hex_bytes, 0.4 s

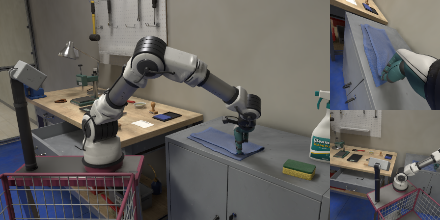R 278 478 1057, 0 100 0, 12 0 99, 0, tips 14 39 125, 17 52 126, 7 45 63, -10 43 56. Camera 684, -1 28 96, 100 3 0

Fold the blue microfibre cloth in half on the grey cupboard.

7F98017E3800800800CF17D25918B679BA8F8C98007FA85E8007F9857
